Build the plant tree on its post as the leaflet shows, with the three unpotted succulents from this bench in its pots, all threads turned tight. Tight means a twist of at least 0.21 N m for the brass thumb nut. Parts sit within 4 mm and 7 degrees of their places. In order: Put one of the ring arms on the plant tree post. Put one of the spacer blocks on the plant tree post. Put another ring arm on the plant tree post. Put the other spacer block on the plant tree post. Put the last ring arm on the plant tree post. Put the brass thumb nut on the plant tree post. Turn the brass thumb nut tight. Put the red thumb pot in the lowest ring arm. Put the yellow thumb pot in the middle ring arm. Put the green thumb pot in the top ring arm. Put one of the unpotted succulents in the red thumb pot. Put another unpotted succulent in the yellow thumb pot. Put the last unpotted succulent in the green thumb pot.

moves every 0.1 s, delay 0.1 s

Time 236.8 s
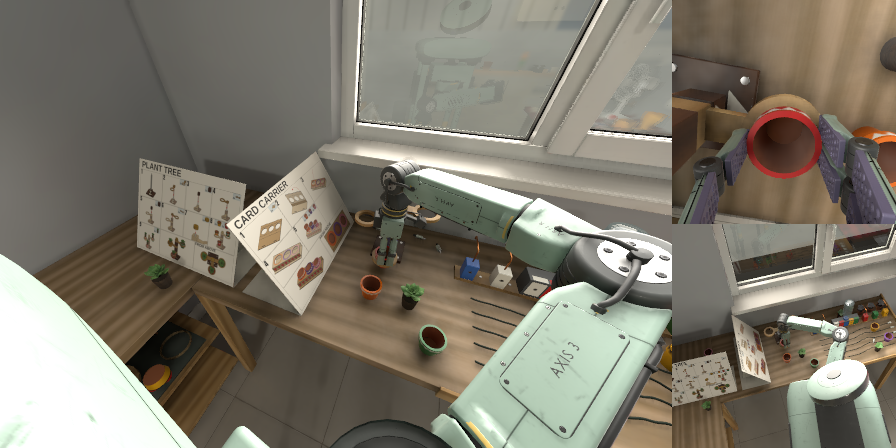C539 R537627367500600500482500402058e583558289

hold
hold
hold
hold
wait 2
R500496500
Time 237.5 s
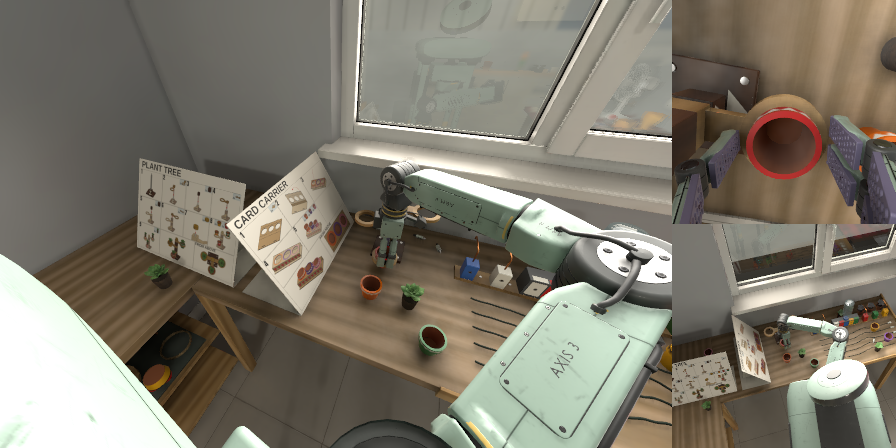C539 R537627367500600500482500402075e583558289

R501491499
R504484495500500499500
R508477490500500499505
R514471483500500498500
R520468477499500497500e508485475
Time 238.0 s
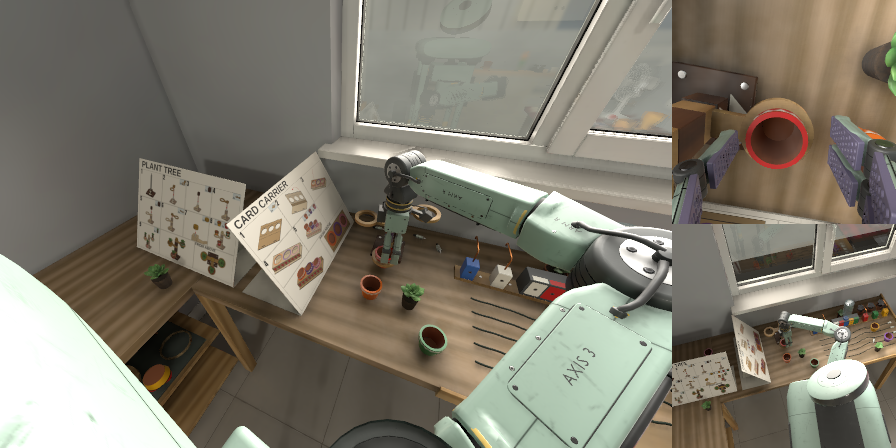C539 R540619364501600500482500402079e584555286

R524465471499499497500e513495471
R527466469499499497500e514497468
R531470467499500497500e511492466
R534476468498500497500e509490464
R537485469498500497500e509494463
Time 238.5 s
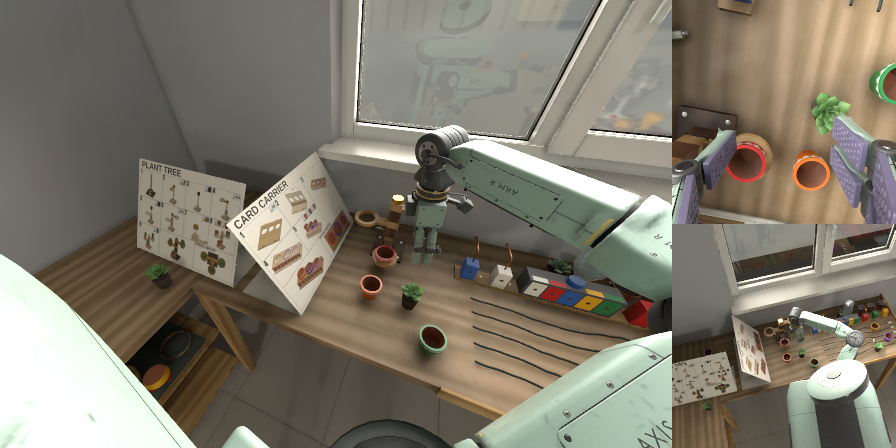C539 R554602348507600500483501401080e590549270

R541494469499501497500e509499462
R544501470499502497500e509503461
R546505470499502497500e508507462
R547506470499501497500e506506462
R545506471499501498500e504506464
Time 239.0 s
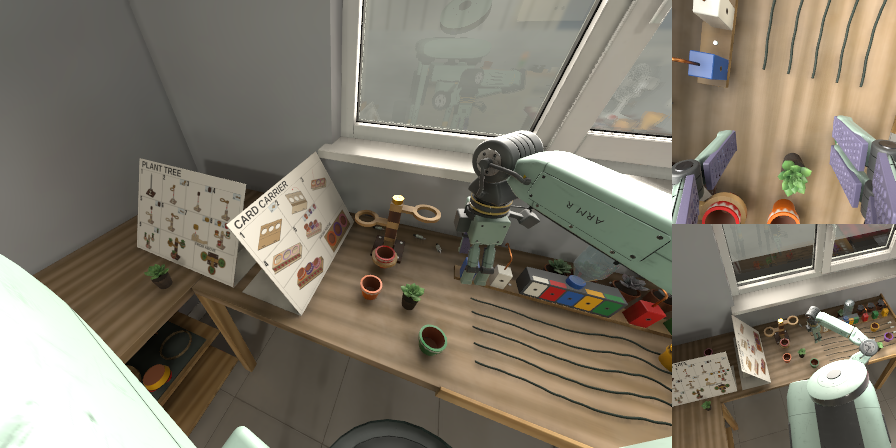C539 R577601332512599498481501402080e595550249

R546506471499502498500e502506466
R546506471499502497500e500506468
R546506472499501497500e500508470
R546506474499501497500e497501474
R549507478e496498478
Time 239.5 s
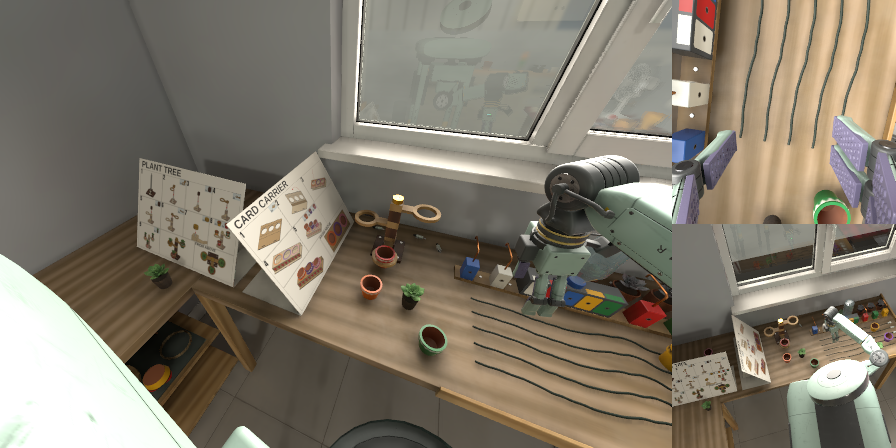C539 R602604317516599497479500402080e596553231

R551508482e498502485
R552508486500500498500e502509493
R552509489
R554509490
R554509491
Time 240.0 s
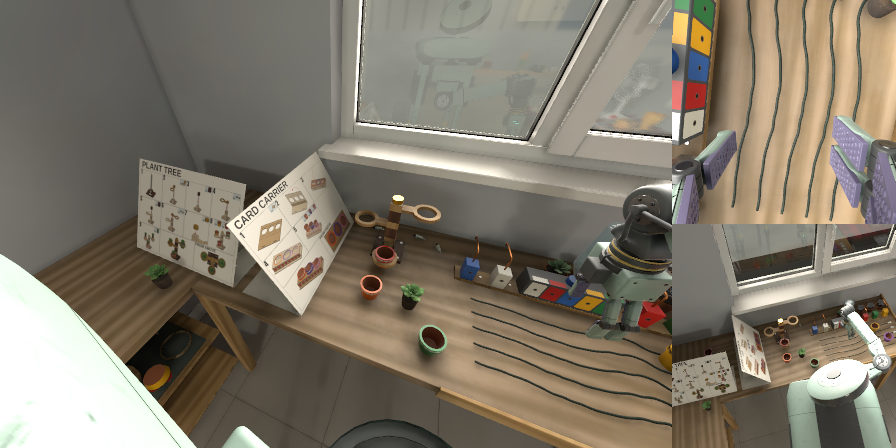C539 R630608309518598496478500402080e596556224

R553509492500499498500
R555509491
R554509491
R553508491
R553508492500499498500
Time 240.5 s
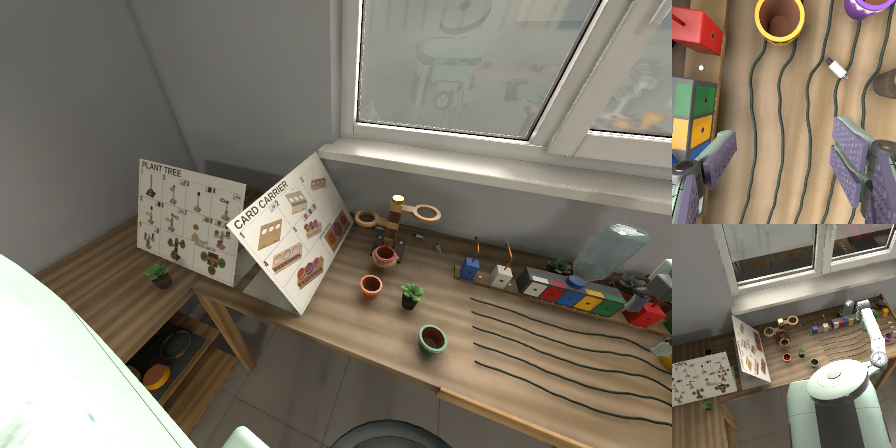C539 R658613304518598496479500402080e598562229

R552509492
R548508494
R541506495500500498500
R530505497
R519503498
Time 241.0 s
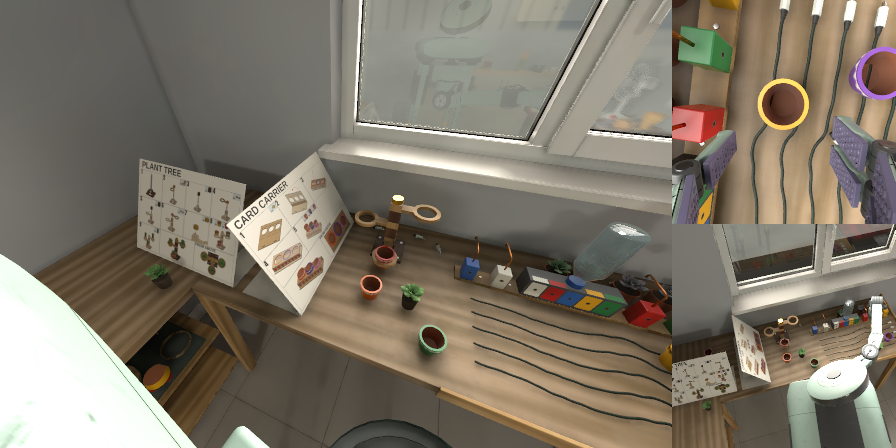C539 R683617299519598496480500402080e600567246

hold
R502500501
hold
hold
R500500501
hold
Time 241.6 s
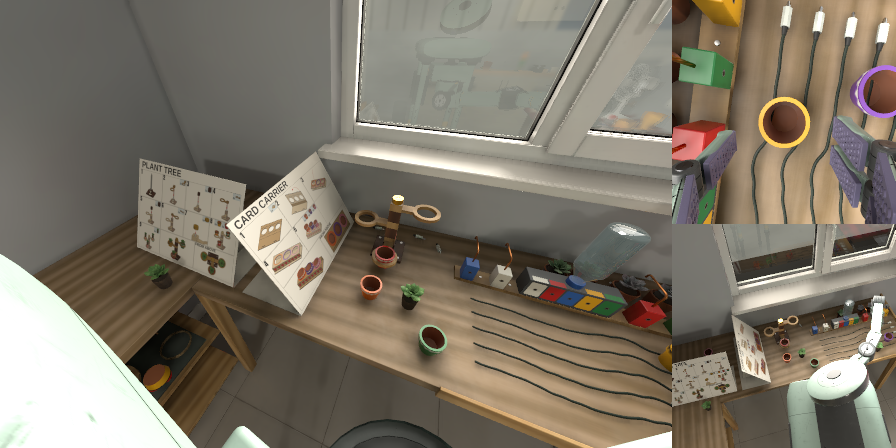C539 R687618299521598496480500402080e599568251

R500503501
R501508500
R501516499
R502523499
R503525500
R504523500
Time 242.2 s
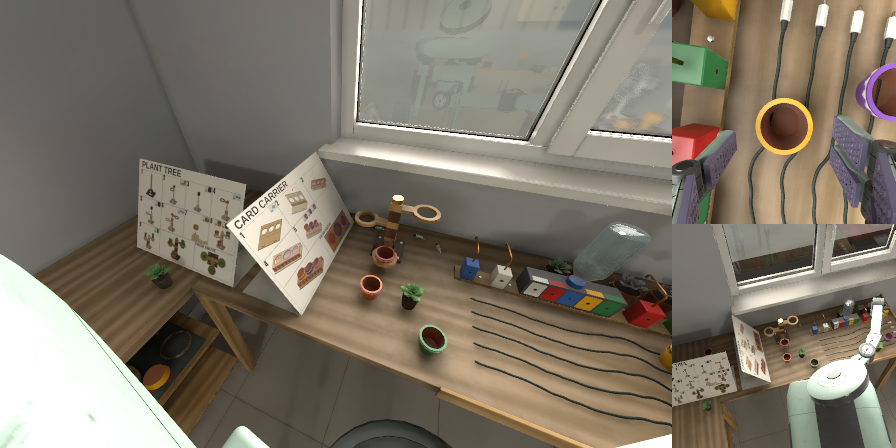C539 R687624299520598496480500402080e600571251

R503518500
R502511499
R501506499
hold
hold
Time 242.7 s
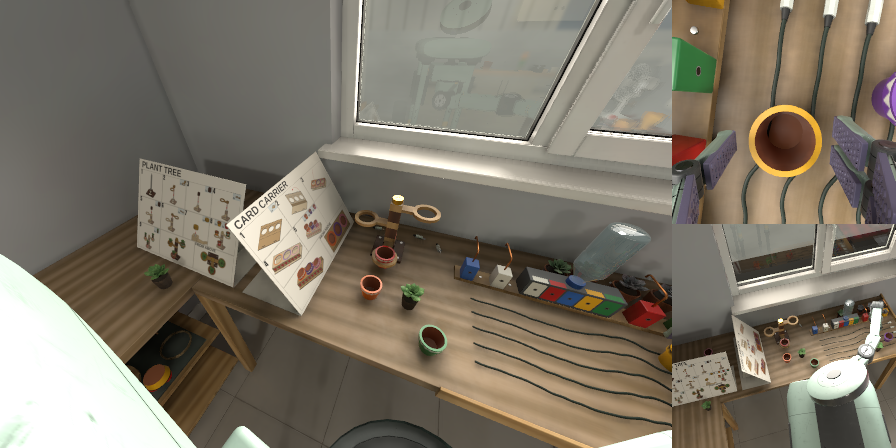C539 R688632299520598496480500402080e600575252

R500500500500500500471
hold
hold
hold
hold
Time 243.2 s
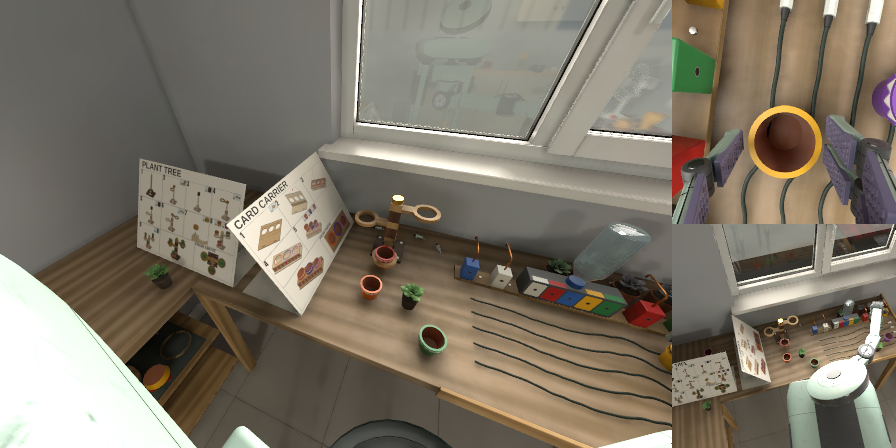C539 R688632299520598496480500402065e600576252

hold
hold
hold
R500500501500500500492
hold
R500500500
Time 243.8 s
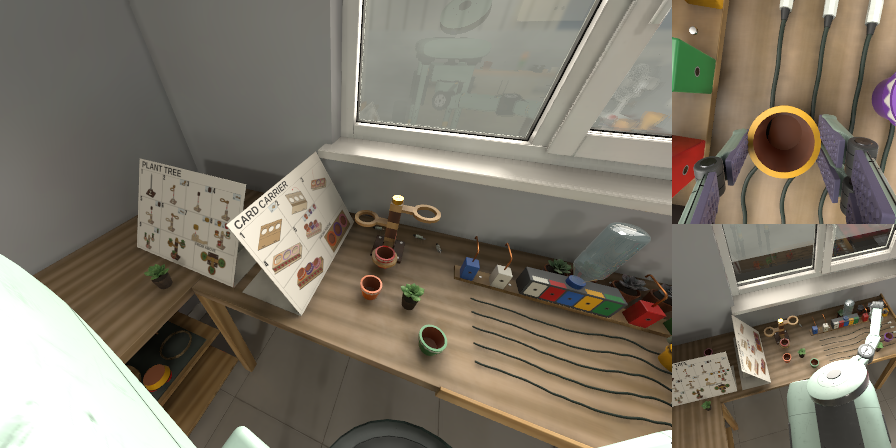C539 R688632299520598496480500402057e600576252

hold
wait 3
R500496500
R499491500
R495485501500499499500
R489482503
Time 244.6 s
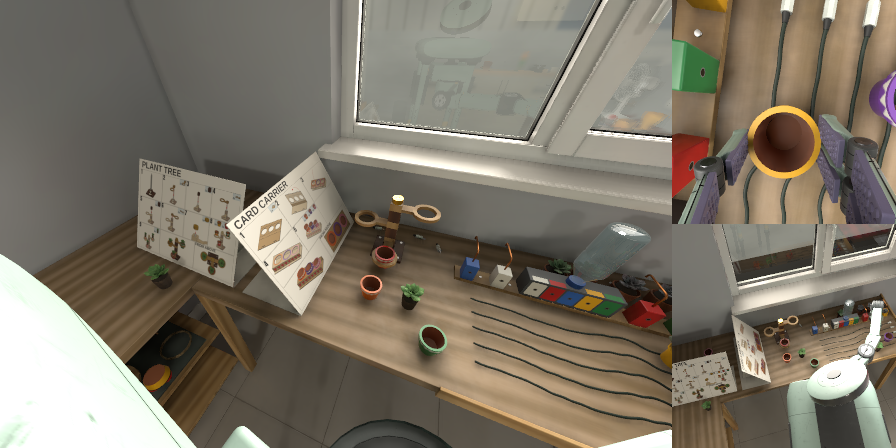C540 R688630299521598496480500402057e600575252

R478479506500497500500
R468478509500496500500
R458479510500495500500
R452481512500494500500
R450483513500494500500
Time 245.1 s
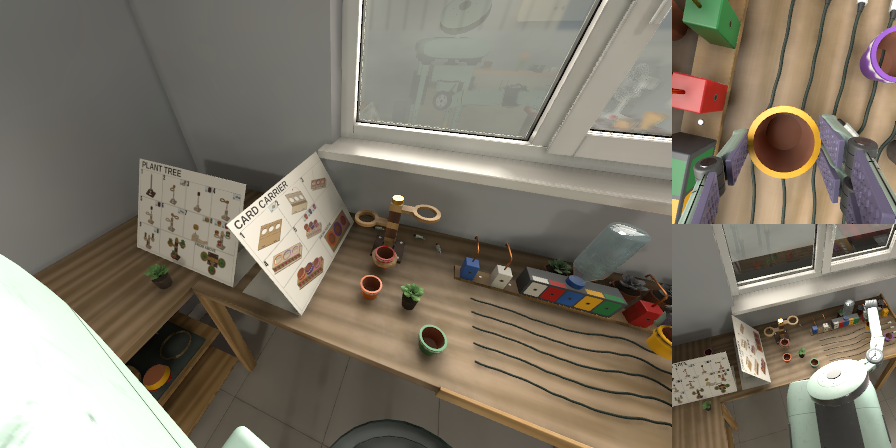C539 R672619303523597497487500401057e600567238

R449483513500494500500
R449482513500494500500
R450483513500494500500e496490489
R449483514500494500500
R450483514500494500500
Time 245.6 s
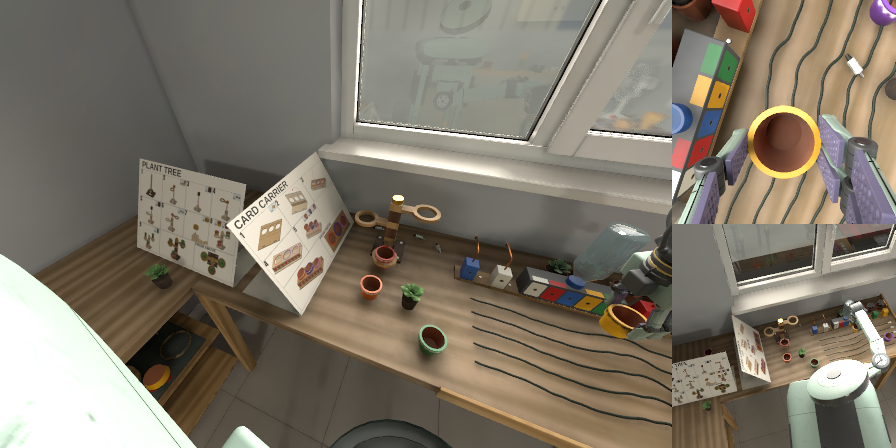C539 R645610309526596500498500400057e597559226

R450482514500494500500
R449482514500494500500
R449483515500494500500
R450485516499495501500
R452488519499496501500
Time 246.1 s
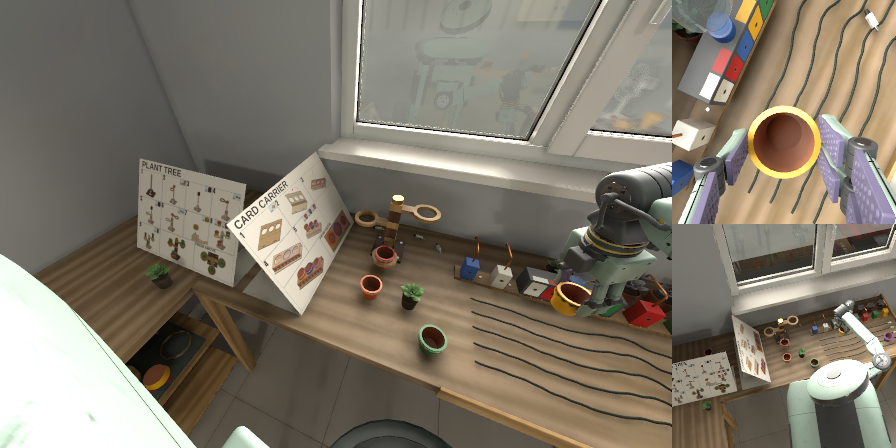C539 R619601316528596503509500400057e595552225

R452490524500497502500
R453493527
R453495530500500503500
R453496531500500503500
R454497531500500503500e497495539
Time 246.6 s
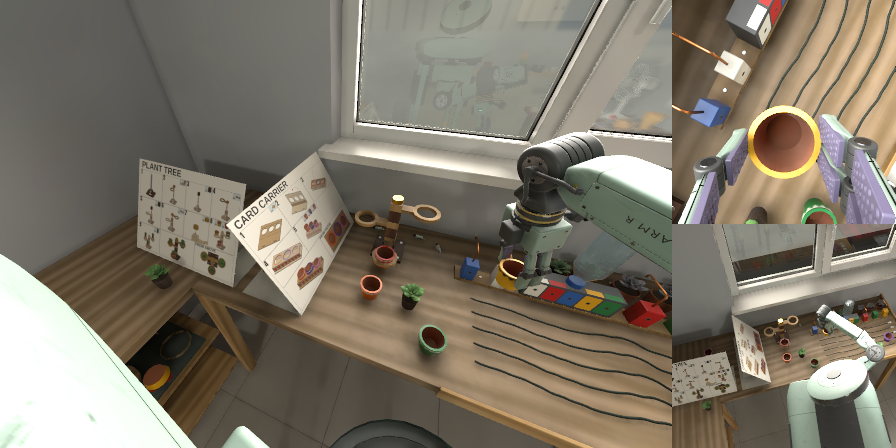C539 R593597329525597503512500401057e594546237

R455497529e496497538
R454497530500500502500e497505542
R454496531500500503500e497510545
R455497530500500503500e493506544
R454497530500500502500e487499543
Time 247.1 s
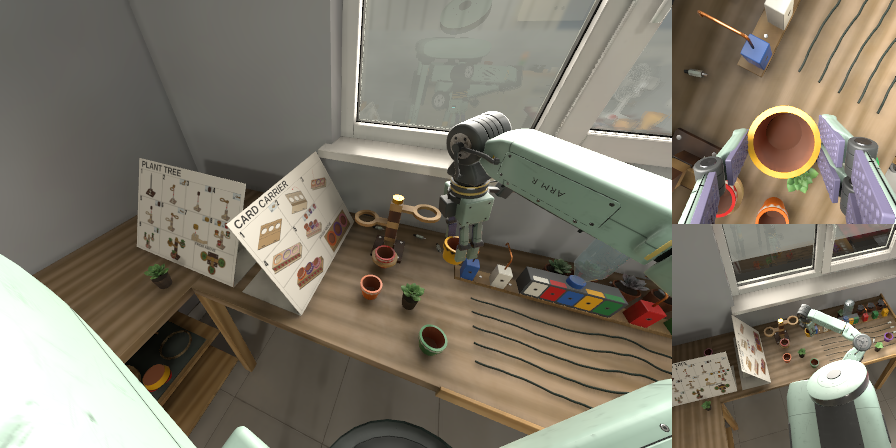C540 R569595345521598502511500401057e591546259

R454497530500501502500
R454497530500500503500
R455497530501500503500
R454496530
R454496530500500502500
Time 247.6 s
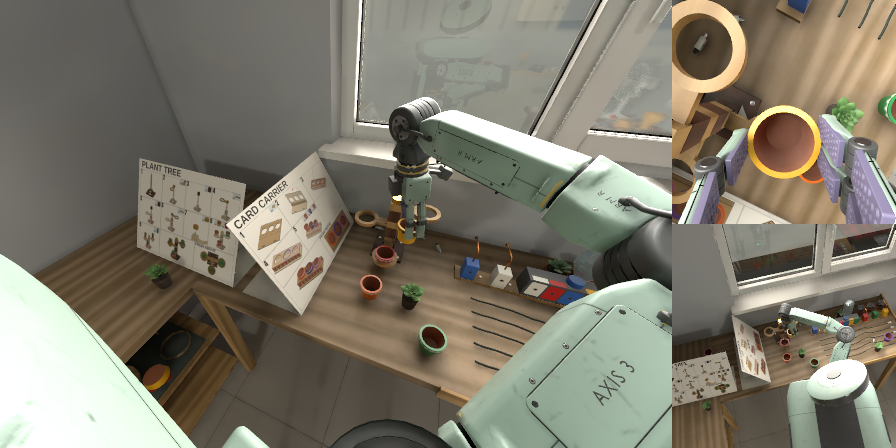C539 R544593361516599501511500401057e582545282

R457498531500501502500
R461500533
R472504536501502499500
R482507539501504498500
R493511540501505497500
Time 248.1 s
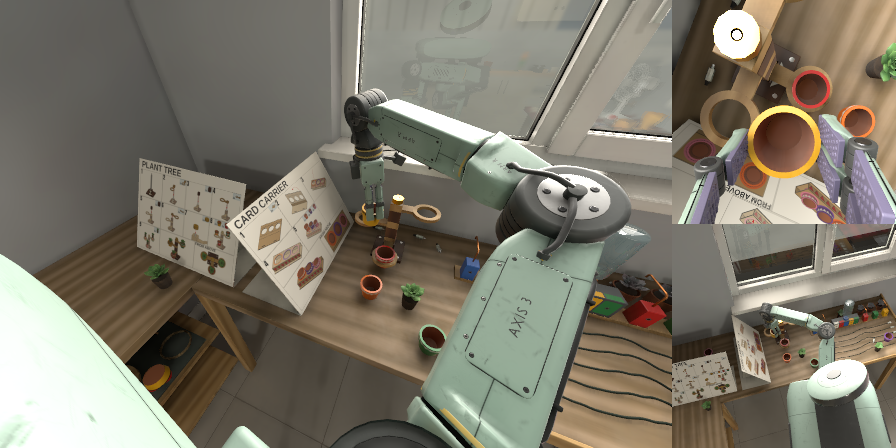C539 R524593379516599500508499400057e565545302

R500512537501505496500
R503510528502505496500
R503506517502503497500
R503502508
hold
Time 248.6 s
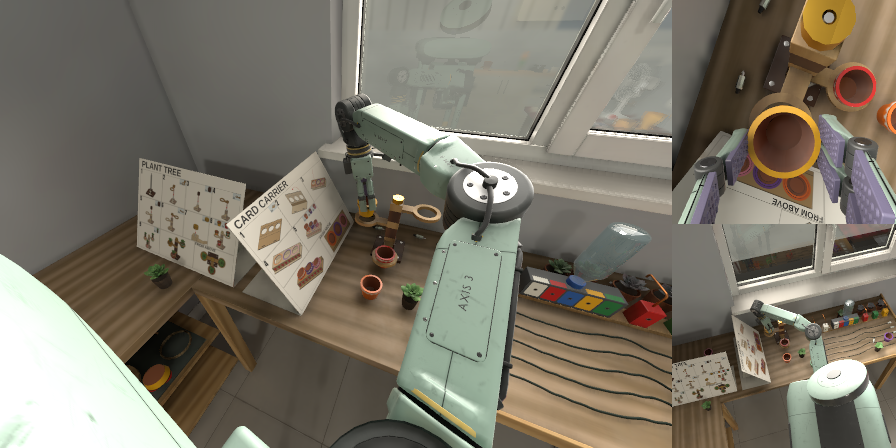C539 R523598393521598500500500400057e552549314

hold
hold
R501502500
R502506501
R502512501
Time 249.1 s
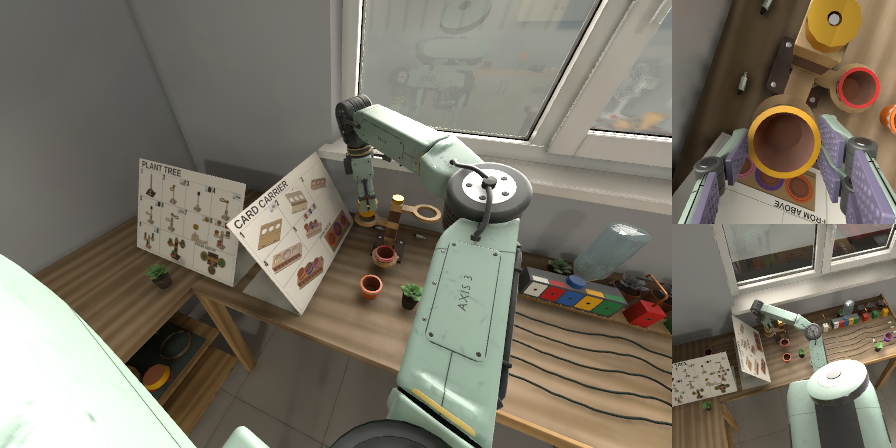C539 R524599394521598500500500400057e552549314

R502515501
R501517500
R500517500
R500514500
R501512500
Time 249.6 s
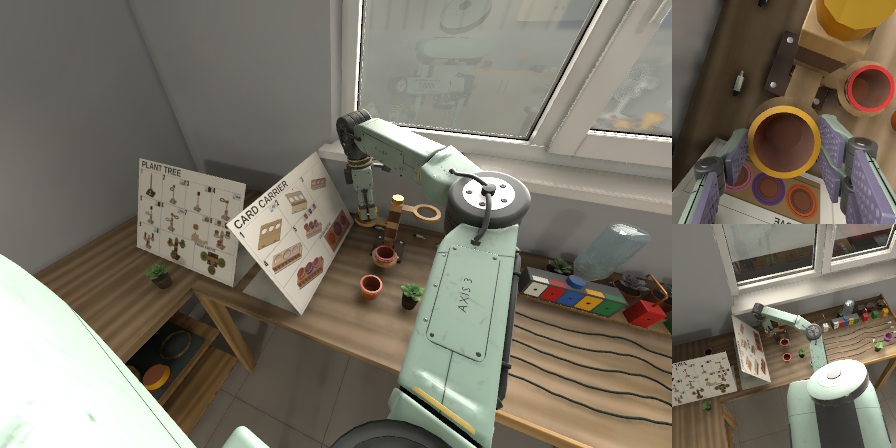C539 R524607394521598500500500400057e553552314

R501508500
R500505500
R500502500
hold
hold
R500502500500500500516
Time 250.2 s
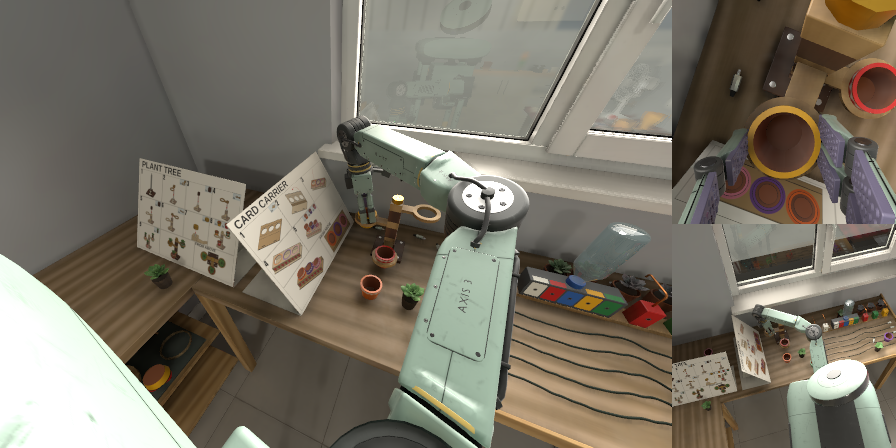C539 R524610394521598500500500400057e554554314

hold
hold
hold
hold
hold
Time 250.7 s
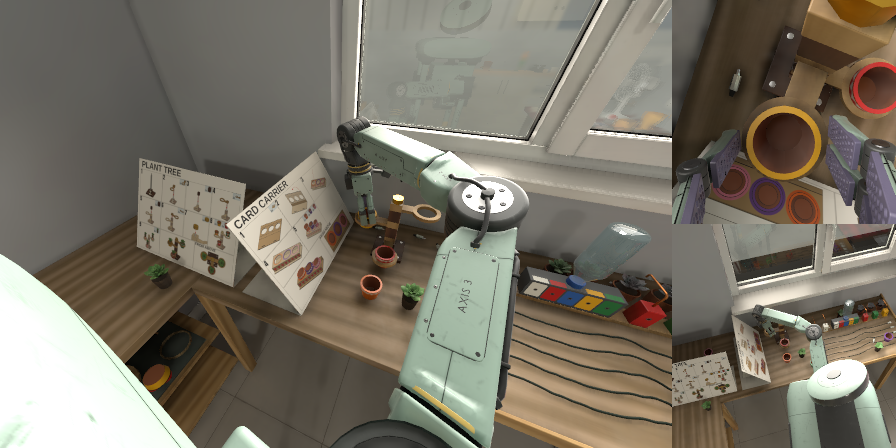C539 R524610394521598500500500400073e554554315

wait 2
R500496500
R500492499
R500485495500499501500
R501478489500497503507
R503473481500495506500e519491484
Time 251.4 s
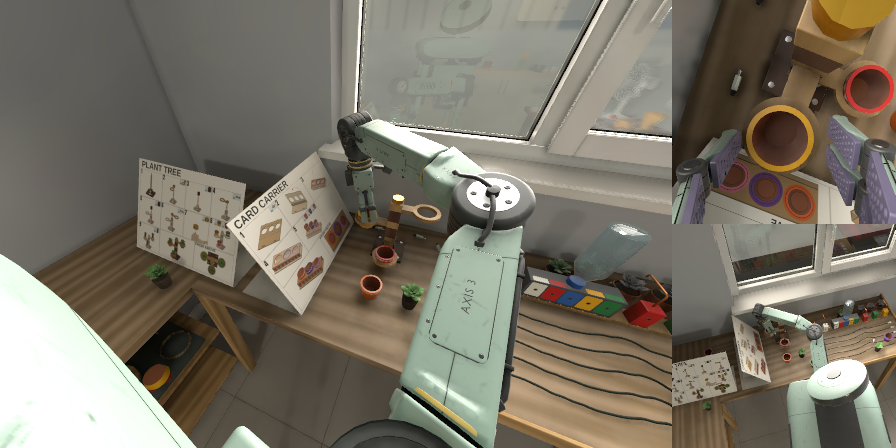C540 R524606393520598501501500400073e554553313

R505472473499493508500
R508480465499493508500
R510488459499495507500
R513499456499497505500
R515507455499499503500
